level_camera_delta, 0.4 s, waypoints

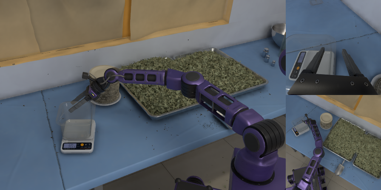R -286 887 1191, -76 64 -12, -7 10 99, 60. Camera 1001, 2 56 83, 100 -4 0

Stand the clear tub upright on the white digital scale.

R525438503499500500500
